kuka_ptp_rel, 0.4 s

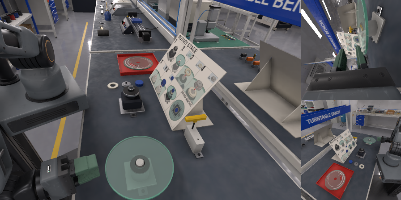R joints 112 54 106 79 93 -71, 82 -431 109, 98 -20 -2, -3 -2 -100, 28. Torso joints 557. Base. Camera 51 -678 511, 50 60 -63, 80 -60 6

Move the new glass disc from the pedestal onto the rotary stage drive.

PTP_REL {A1 0.41, A2 6.76, A3 -4.11, A4 0.91, A5 -0.09, A6 -2.00}
